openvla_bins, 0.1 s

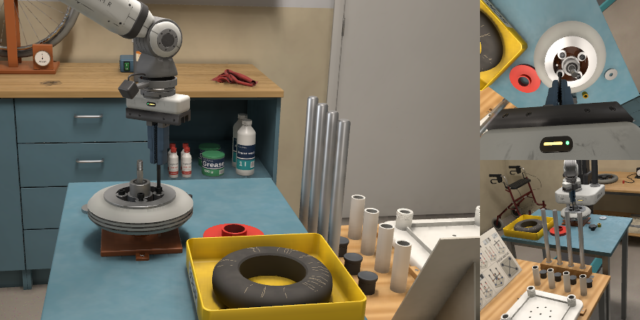R -153 -6 1216, -3 95 31, -92 -15 37, 5. Base. Camera 534, 4 -95 -30

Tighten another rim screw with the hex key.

128 128 128 127 148 134 0 128 128 128
